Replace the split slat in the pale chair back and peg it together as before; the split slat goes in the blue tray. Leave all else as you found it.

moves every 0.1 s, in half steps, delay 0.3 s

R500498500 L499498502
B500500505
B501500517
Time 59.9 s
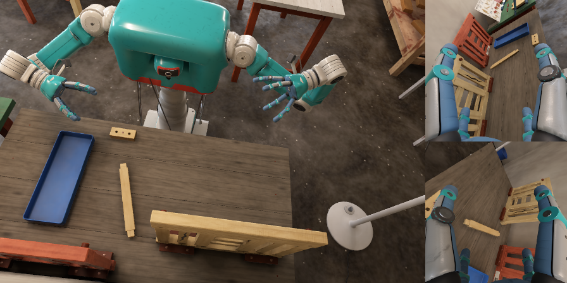C560 R422690381586542473487468406126t500427623i572500623m500572623r428500623e357721441 L566661378413537469463491593126t500573623i573500623m500427623r427500623e625707420

R501496503 B502500534
R503496502 L505496503 B502501549
L504498501 B503502560
B503503568
B504505569
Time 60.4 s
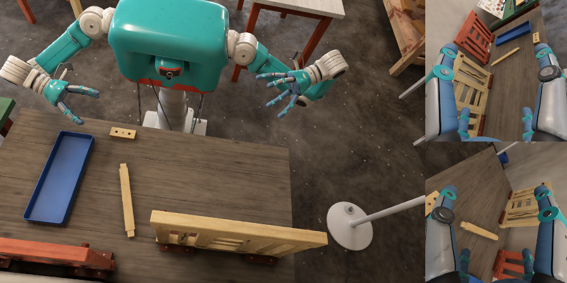C560 R429690376588542480494468405126t500427623i572500623m500572623r428500623e359721430 L573661384416537462456492589126t500573623i573500623m500427623r427500623e628707430

R500498500 L499498502 B504507565
B503509555
B502510542
B502512530
R499498502 B501513515
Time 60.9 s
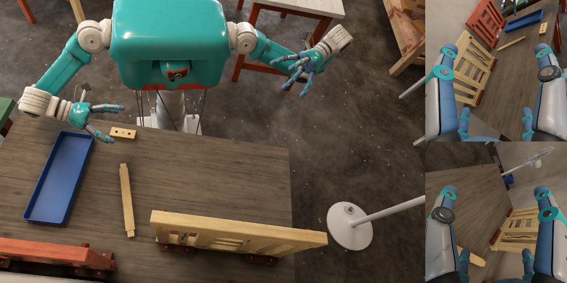C560 R451690361590543502517468407126t500427623i572500623m500572623r428500623e371721397 L589661404427537442435491576126t500573623i573500623m500427623r427500623e631707463

R496498502 L498498499
hold
hold
hold
hold
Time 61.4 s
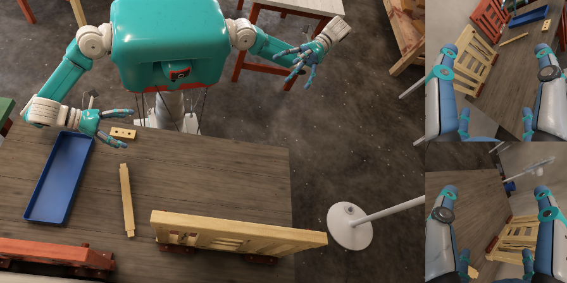C560 R455690360590542507522468408126t500427623i572500623m500572623r428500623e373721392 L591661410430537439432492573126t500573623i573500623m500427623r427500623e630707470

hold
L499496502
hold
hold
R506496499493498503500t500502500i498500500m500498500r502500500 L493488493500500507500t500497500i497500500m500503500r503500500 B500500500
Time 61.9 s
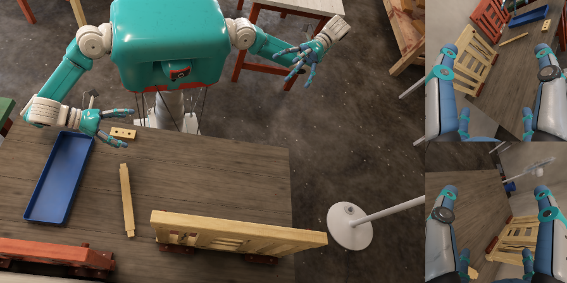C560 R456690360590542507522468408126t500427623i572500623m500572623r428500623e374721392 L591661410431537439431491572126t500573623i573500623m500427623r427500623e630707471

R512496493486498507500t500511500i489500500m500489500r511500500 L486478481502502516500t500489500i489500500m500511500r511500500
R518496491476496510500t500512500i488500500m500488500r512500500 L479470474505502525500t500488500i488500500m500512500r512500500
R522500481472496513500t500510499i490500499m500490499r510500499 L475464459508502532500t500490500i489500500m500511500r511500500
R524504478468494515500t500507499i490500499m500490499r510500499 L473462451507502536500t500493500i489500500m500511500r511500500
R525502481467494517500t500506500i489500500m500489500r511500500 L472462455507502536500t500495500i489500500m500511500r511500500
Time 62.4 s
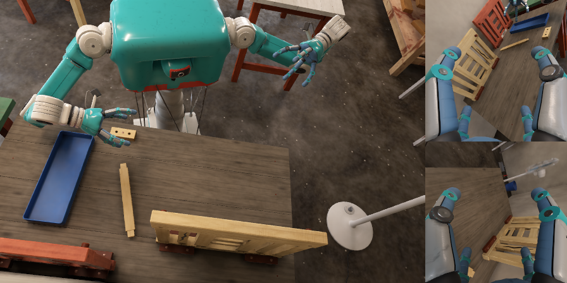C560 R458690359588547504526460412113t500437624i563500624m500563624r437500624e375719389 L588657408427531439433483572113t500563623i563500624m500437624r437500624e630705469

R526502479467492517500t500505500i488500500m500488500r512500500 L476464457510502536500t500495500i489500500m500511500r511500500
R526504476469492518500t500506500i488500500m500488500r512500500 L480468455512502537500t500494500i489500500m500511500r511500500
R524506475469492518500t500507500i488500500m500488500r512500500 L482470454512500537500t500493500i489500500m500511500r511500500
R523504477469494518500t500508500i488500500m500488500r512500500 L484472456513500535500t500492500i488500500m500512500r512500500
R523504477468494519500t500508500i488500500m500488500r512500500 L487472455514500533500t500491500i488500500m500512500r512500500
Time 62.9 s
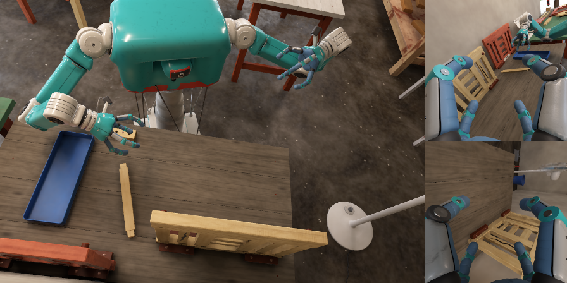C560 R465692352580560494538441429087t500447623i547500623m500547623r453500623e379713381 L581647394419510443445456571088t500553624i547500623m500453623r453500623e630703460

R523506477469492520500t500509500i488500500m500488500r512500500 L488476453514500533500t500491500i488500500m500512500r512500500
R524506475469492520500t500512500i488500500m500488500r512500500 L491478453514498533500t500489500i487500500m500513500r513500500
R524506475469492520500t500512500i490500500m500490500r510500500 L493482452517498533500t500488500i489500500m500508500r508500500
R521506476471492522500t500512500i495500500m500495500r505500500 L496484452517498533500t500487499i494500499m500506499r506500499
R521506476471492522500t500512500i496500500m500496500r504500500 L497488450517496533500t500487499i496500499m500505499r505500499
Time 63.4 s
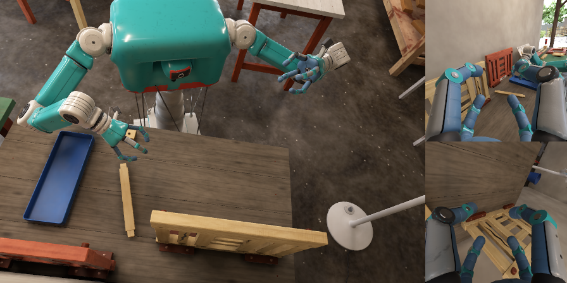C560 R471695344569570480554432450056t500461623i530500623m500530623r470500623e384706374 L578641380418491443463432563057t500540624i530500624m500470624r470500624e628703452

R519506475473492523500t500504499i492500498m500492498r508500498 L498490448517496533500t500492497i486500495m500514495r514500495
R519508475473492523500t500513495i477500490m500477490r523500490 L498492448519498532500t500498500i499500500m500502500r502500500
R517506475473492523500t500503499i495500498m500495498r505500498 L500496447519498532500t500494498i492500497m500508497r508500497
R516506477474492524500t500512496i488500494m500488494r512500494 L499500444519496532500t500484494i482500490m500518490r518500490
R516504477473492525500t500497503i512500505m500512505r488500505 L499504444520496531500t500500501i500500501m500500501r500500501
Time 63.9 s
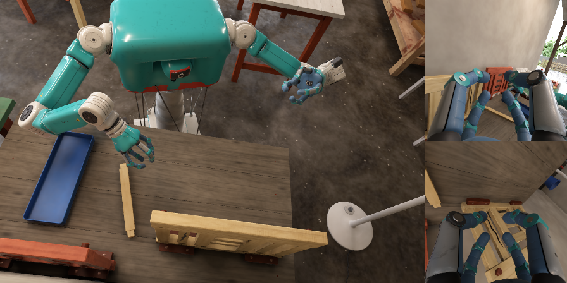C560 R476698337556576466571435473027t500476622i516500621m500516621r484500621e390700369 L578638366424477439486414550029t500524622i518500621m500482621r482500621e626703445

R514504476473492525500 L502508443520496531500t500505503i510500504m500490504r490500504
R514502476473494525500 L503512442520494531500
R513502477475494527500 L503516442520494531500
R513500477475494527500 L503520442520494528500
R510500478475494527500 L504526440522494529500
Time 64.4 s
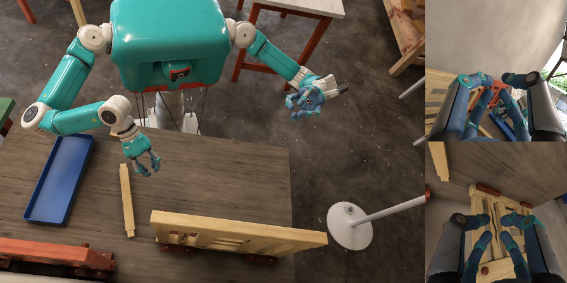C560 R480700329541577451586450493029t500478623i520500623m500520623r480500623e396694365 L578640349435469431511406532028t500522623i519500622m500480622r481500622e624703440

R510500478475494527500 L507530440522492529500
R509498479475494527500 L510534442523490527500
R511496481477494528500 L515538442523490527500
R511494481477494528500 L518542445523488527500
R509492479477496528500 L526546447522484524500
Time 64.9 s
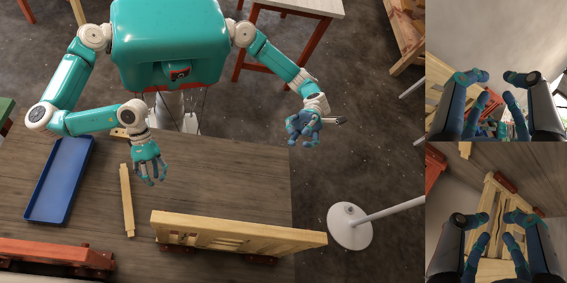C560 R483701322525572435596473507032t500477623i522500623m500522623r478500623e402688362 L580648332448468421535407515032t500523623i522500623m500477623r477500623e623700435

R507492483475496527500 L536548450522482522500
R508490484475496527500 L546550456522478522500
R508490484477496528500 L552552458523476520500
R507486486477496528500 L542556456523476516500
R509486487477496528500 L520564448526478515500
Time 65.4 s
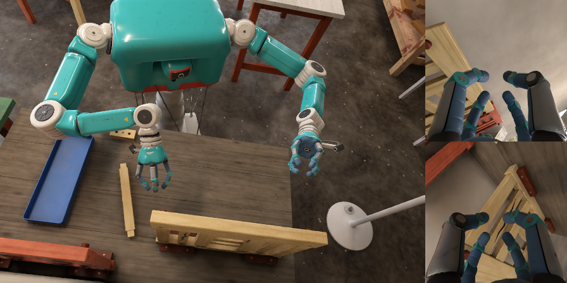C560 R485699316511561421599501514032t500477623i522500623m500522623r478500623e409683360 L588662317467476409554416503032t500523623i522500623m500477623r477500623e626684434

R509484487477498528500 L503566442528482516500
R508482488477498528500 L491564441525486517500
R508480488477498528500 L486548452520490513500
R509480489475498527500 L485528466513494509500
R510478492475498527500 L490512483
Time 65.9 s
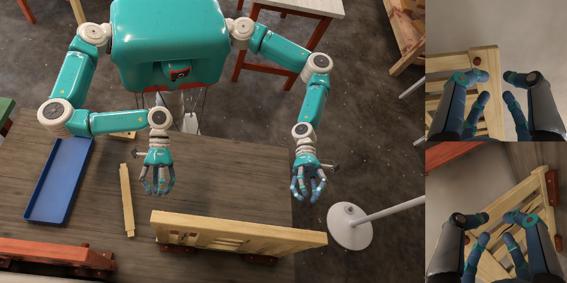C560 R487695312499544410594530514032t500477623i522500623m500522623r478500623e415678359 L593679303487494401567426496032t500523623i522500623m500477623r477500623e621673424

R509476494475498527500
R511474495474500528500 L501498503502500501500
R511476498475500527500
R511474498476500525500 L499496502
R510476499477500523500
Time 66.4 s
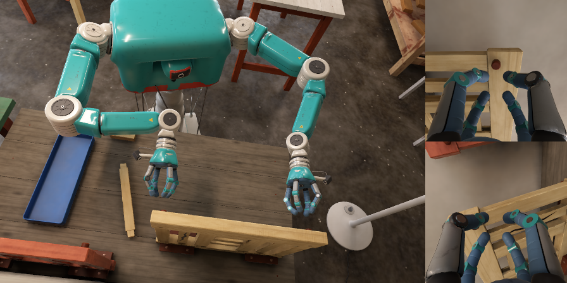C560 R489689309492521402583556505032t500477623i522500623m500522623r478500623e421674359 L591684298490500401570429493032t500523623i522500623m500477623r477500623e617672420

R507480500481500518500
R506484502487500513500
hold
R502496501499500502500
hold
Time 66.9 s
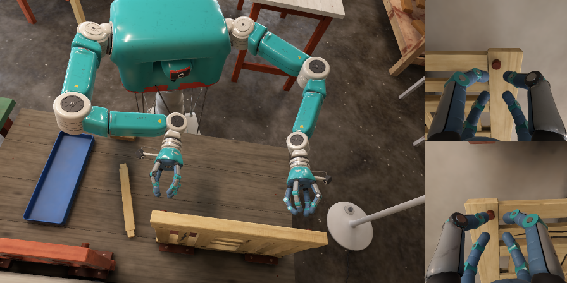C560 R491684308490501401571570493032t500477623i522500623m500522623r478500623e426670359 L591684298490500401571429493032t500523623i522500623m500477623r477500623e617672420

hold
hold
hold
R498496503 L501496503
R498494503 L499494504
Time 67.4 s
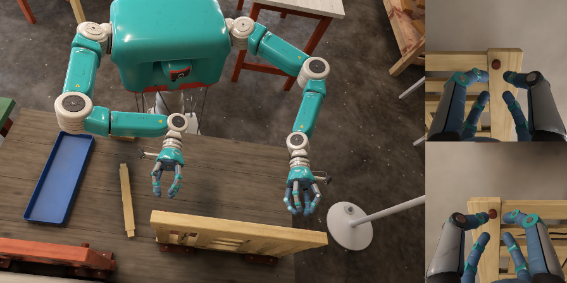C560 R492684308490500401570571493032t500477623i522500623m500522623r478500623e426670359 L591684298490500401571429493032t500523623i522500623m500477623r477500623e617672420

hold
hold
hold
R502492482500502500500 L503496481
R506488463 L507494461
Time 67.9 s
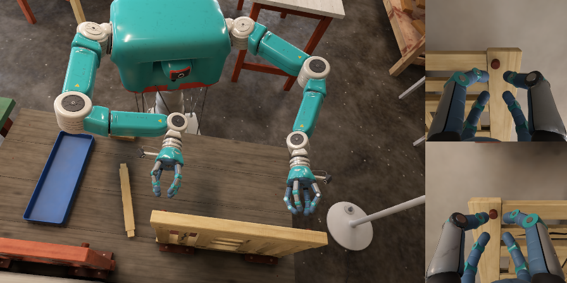C560 R491683308490500401570571493032t500477623i522500623m500522623r478500623e426670359 L591683298490500401571430493032t500523623i522500623m500477623r477500623e617671420

R505488453500502500500 L505494453500502500500
R501488455500502500500 L504494455
R499490466 L502494465
R498496474t500505500i496500500m500496500r504500500 L498496474t500496500i496500500m500503500r503500500
R498498484t500506500i495500500m500495500r505500500 L497496486t500495500m500504500r504500500
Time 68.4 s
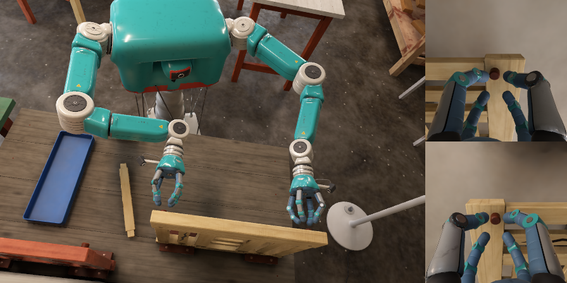C560 R492681299488500401570571492032t500477623i522500623m500522623r478500623e428670359 L592683289489500401571430492032t500523623i522500623m500477623r477500623e611675413

R498498492t500506500i495500500m500495500r505500500 L499496494t500495500i496500500m500504500r504500500
Rt500506500i495500500m500495500r505500500 L498496499t500495500i495500500m500504500r504500500
Rt500506500i495500500m500495500r505500500 Lt500495500m500504500r504500500
R499496502t500506500i494500500m500494500r506500500 Lt500495500i500500501m500504500r504500500
Ri494500500m500496500r506500500 Lt500495500i501500500m500505500r505500500
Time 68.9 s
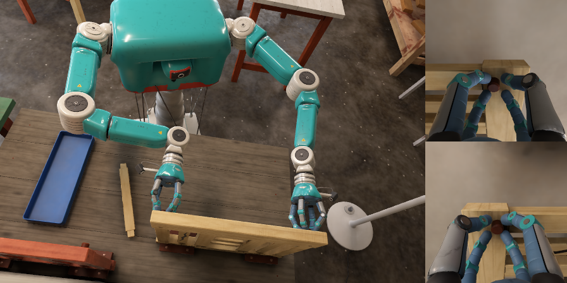C560 R492681294488500401570571492020t500484623i517500623m500517623r483500623e428670359 L592683284489500401571430492022t500517623i518500623m500481623r481500623e607677409

Rt500500499i499500499m500499499r504500499 Lt500499500m500505500r505500500
Rt500508496i490500495m500489495r509500495 L499496502t500500499m500501500r505500500
R499496504t500514492i481500489m500480489r517500489 L499496504m500500499r505500500
R502496523t500518489i476500484m500475484r523500485 L503496521r505500500
R504496544t500517490i476500485r522500486e504492501 L505496542i498500499m500502499r501500499
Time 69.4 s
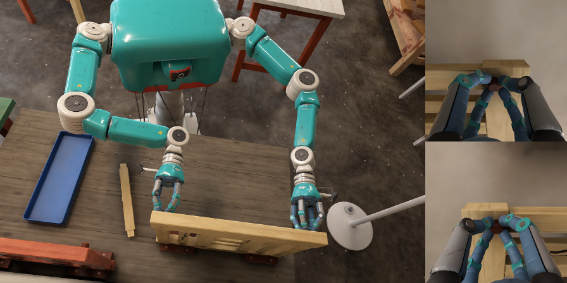C560 R492681294488500401570571492014t500487624i514500624m500515624r487500624e428670359 L592683284489500401571430492015t500514624i519500624m500485624r488500623e607677409

R507496558m500476485 L508500560t500494498i490500496m500509497r507500496
R508498563502500501500i477500486 L506504567500498500500t500490495i485500493m500515493r513500492
R511508555512496503500 L503516572504494501500t500489494i483500491m500516491r515500490
R516518544521490504500 L500532579509488504500r514500491
R517524528527488506500 L495550579514482507500r513500492e527468539
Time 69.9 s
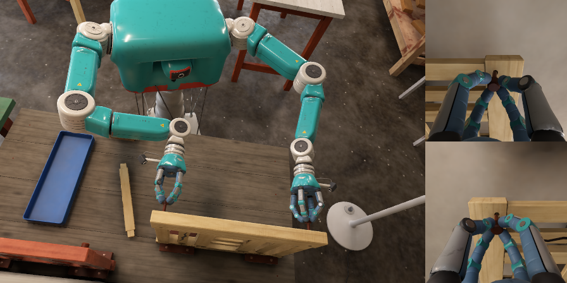C560 R493681305488501401570571492012t500489623i513500623m500514623r488500623e429669359 L593683295490500401570429493012t500512623i518500623m500487623r491500622e616673418

R519528515533486508500e496500499 L489566574521478509500i483500491m500515492e514472526
R519530511533486508500e496500499 L481566564526478508500t500489494i480500490m500517490r515500491
R519530515533484508500 L475564558532482507500i479500488m500519489r516500490
R517530518533484508500 L470554552533486508500t500488493i478500488m500520488r517500489
R517532521533484508500 L467552550534488506500
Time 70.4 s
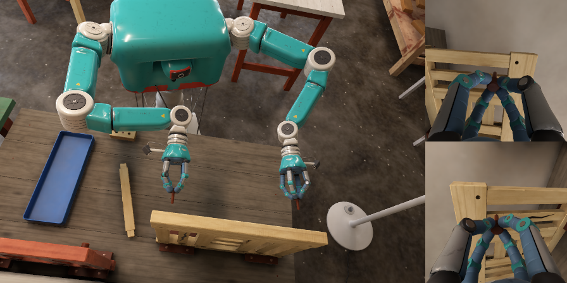C560 R499689312499526403565573519012t500489623i513500623m500514623r488500623e428669359 L591698315505516401575435494011t500511622i518500623m500487622r492500622e622666428

R519532522533484508500 L463548548535490505500t500487493i477500487m500521488
R518532524533484508500 L460544548537492506500r518500489
R515532527533486508500 L459538550537494506500t500487492m500521487
R514534529533486508500 L458534551538496504500
R514534529532486507500 L458530551537498503500
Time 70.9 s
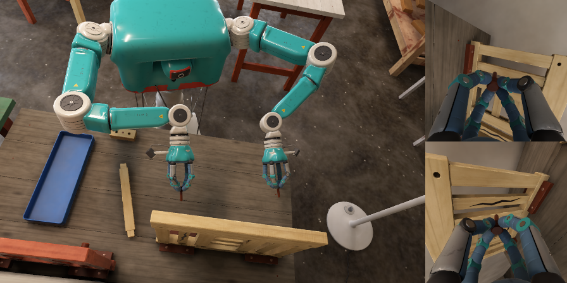C560 R504699318510555417555567550012t500489623i513500623m500514623r488500623e427670359 L582713328513546412580443482011t500511622i518500623m500487622r492500622e619660425

R513536528533486508500 L457526553537498503500e478470483
R512536529535488509500 L460520553537498503500
R509536533534488511500 L462516549535500502500
R508536532534488511500 L470510540528500502500
R508536532534490511500 L478504529519500501500
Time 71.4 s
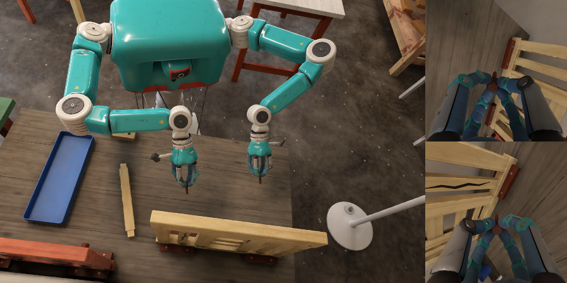C560 R508710326514578440543550575012t500489623i513500623m500514623r488500623e429673359 L571722343513573433582454466010t500511622i518500623m500487622r492500622e614653421

R505538532534490511500 L487500515i476500486m501522486r517500489
R504538534534490511500 L497498505503500499500
R504536534533490512500
R502536533533490512500
R499534533533492512500
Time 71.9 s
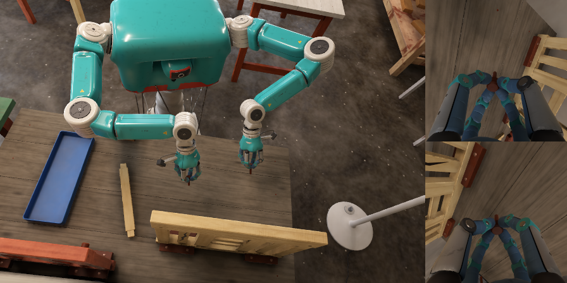C560 R510721335510594469530527591012t500489623i513500623m500514623r488500623e433678360 L566725349513583445582460459010t500511622i518500623m500487622r492500622e612650419

R498530532530494513500
R498522525522494510500
R501516517516496506500
R499506509508498503500
hold
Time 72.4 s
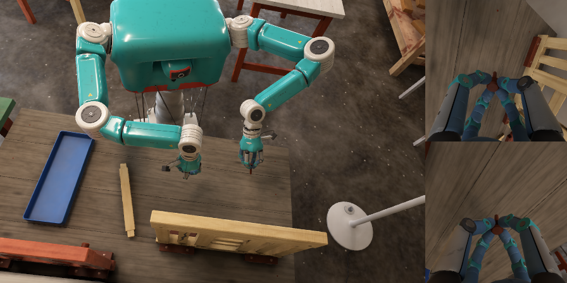C560 R510730344501600496521503598012t500489623i513500623m500514623r488500623e439683361 L566725349513583445582460459010t500511622i518500623m500487622r492500622e612650419

hold
Lm501522486r516500490
Lm501522486
Lm501522486
Lm501522486 B499500497
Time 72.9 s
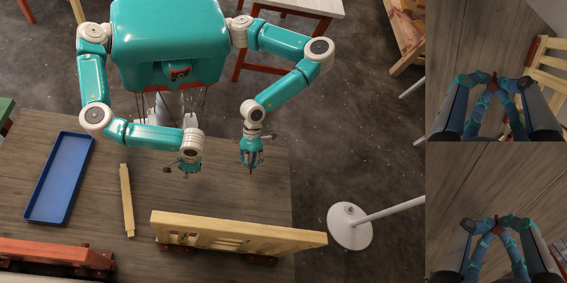C560 R510732345500600500520500598012t500489623i513500623m500514623r488500623e440683361 L566725349513583445582460459010t500511622i518500623m500487622r492500622e612650419

Lm501522485 B496500489
Lm501522486 B491500476
R498496503 Lm502522486 B486500463
L498496503m502522486 B482499453
R499498502 L497498501m502522486 B479498442
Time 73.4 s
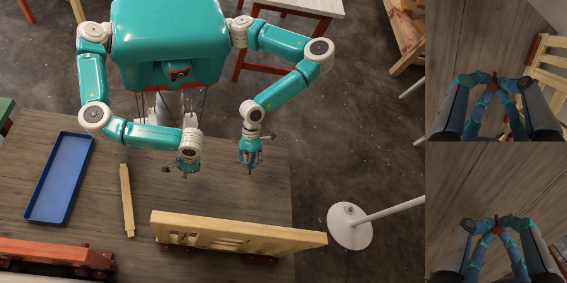C560 R506732346500600500523500597012t500489623i513500623m500514623r488500623e437683365 L563725348511583445581460457010t500511622i518500623m500488622r492500622e610650418

R497498501 Lm502522486 B476497431
L497496501m502522486r515500491 B473496419
Lm502522486 B471495408
R499496502 L497496501m502522486 B471493399
L498500499500502500500m502522486 B470492396
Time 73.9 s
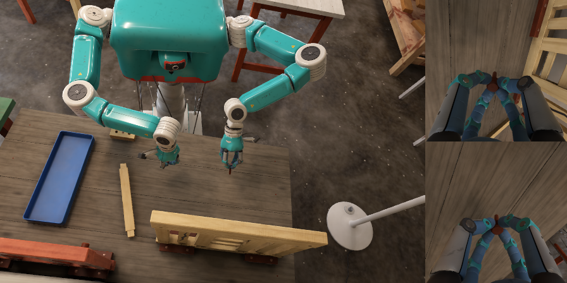C560 R485732356500600500539500592012t500489623i513500623m500514623r488500623e420683386 L542725349502583444572460444010t500511622i518500623m500488622r492500622e600650409

Rt500515491m501476485 Lm502522486 B470490396
Rm501476485 L501498503m502522486 B472488401
Rm501476485 Li475500485m502522486 B474485408
Rm501476485 Lm502522486 B477483412
Rm501476485 Lm502522485 B481481422
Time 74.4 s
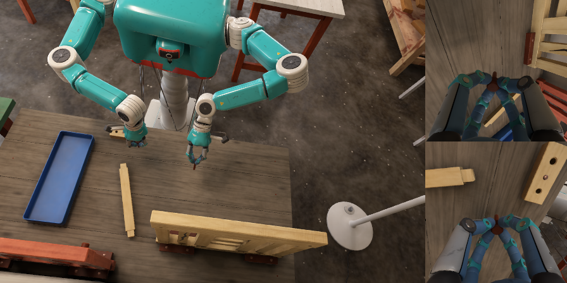C560 R457731375500600500562500578012t500489623i513500623m500514623r488500623e402683421 L509724353486582445554460426010t500511622i518500623m500487622r492500622e582650395

Rm501476485 Lm502522485 B486478434
Rm501476485 Lm502522485 B490477444
Rm501476485 L502496501m502522485 B496476457
R502498501m501476484 L503496502t501487492i476500485m502522485
R498500499m501476484 L500498500500498500500t501487492m502522485
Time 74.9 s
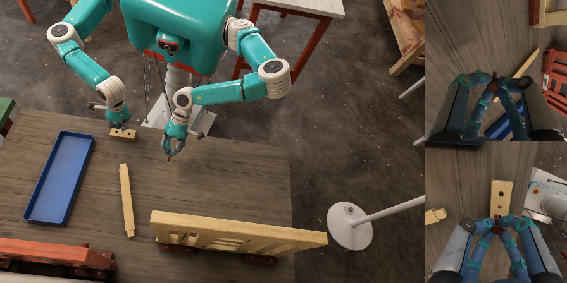C560 R442732390500600500575500567012t500489623i513500623m500514623r488500623e396683445 L490725360477583448541460418010t500511622i518500623m500488622r492500622e569650389

R502500497m502476485 Li476500486m502522486
R508494503m502476485 Lm502522486
Rm502476485 Lm502522486
Rm502476485 L500498500m502522486
Ri477501485m502476485 Lm502522486r514500492
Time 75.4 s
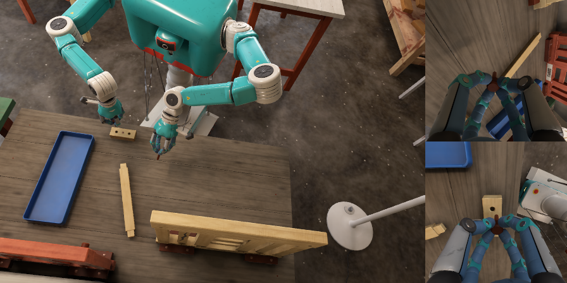C560 R437731394500600500579500562012t500489623i513500623m500514623r488500623e393683451 L483725361474582450537460416010t500511622i518500623m500488622r492500622e563650385

Ri477501485m502476485 Lm503522486
Rm502476485 Lt501487492m503522485
Rm502476485 Lt501487492m503522485
R499506497m502476485 Lt501487492m503522485 B500500500
R497520491503500499500m502476485 Lt501487492m503522485
